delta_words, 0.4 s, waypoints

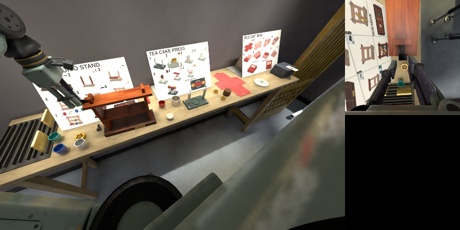R -385 303 338, 7 100 3, 32 1 -95, 28. Base. Camera 1328, 0 76 65, 100 0 0

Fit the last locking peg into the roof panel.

R left 21 away 4 tipnear 2 ccw 1 tipleft 4 B500500500
